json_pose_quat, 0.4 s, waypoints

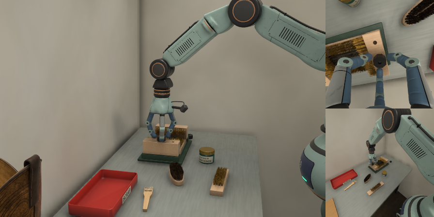R 592 -117 101, 0 0 -100, 73 69 0, 41, tips 0 -29 147, 25 14 147, -25 14 147. Base. Camera 357 1185 529, 17 -96 -24, -98 -18 1
{"arm": {"position": [0.592, -0.117, 0.101], "rotation": [0.001, 0.396, 0.918, 0.001], "gripper": 0.041, "thumb": [0.000, -0.029, 0.147], "index": [0.025, 0.014, 0.147], "middle": [-0.025, 0.014, 0.147]}, "base": [0.000, 0.000, 0.000]}

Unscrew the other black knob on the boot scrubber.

{"arm": {"position": [0.591, -0.117, 0.101], "rotation": [0.002, 0.774, 0.634, 0.001], "thumb": [0.000, -0.028, 0.147], "index": [0.023, 0.014, 0.147], "middle": [-0.024, 0.013, 0.147]}}
